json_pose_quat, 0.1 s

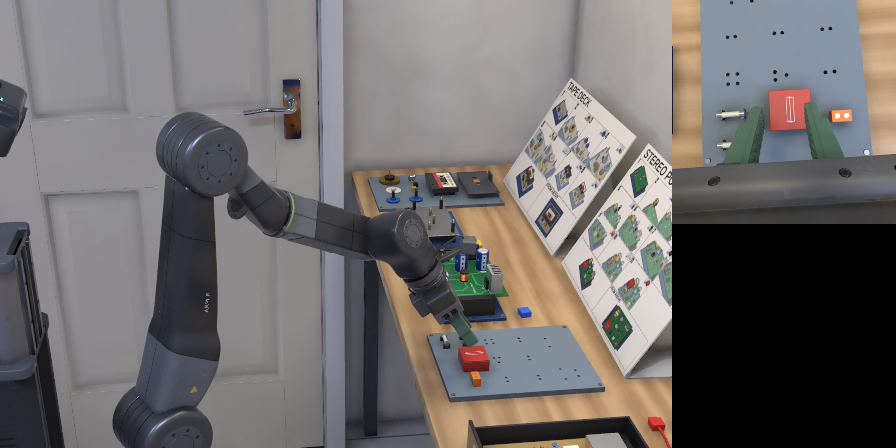R 564 163 874, 55 1 -84, 1 -100 0, 36. Base. Camera 201 -1219 1728, 9 90 -42, 99 -11 -1
{"arm": {"position": [0.564, 0.163, 0.874], "rotation": [0.003, -0.959, -0.005, -0.285], "gripper": 0.036}, "base": [0.000, 0.000, 0.000]}

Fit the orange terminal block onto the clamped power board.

{"arm": {"position": [0.563, 0.118, 0.863], "rotation": [0.000, -0.960, -0.005, -0.281]}}
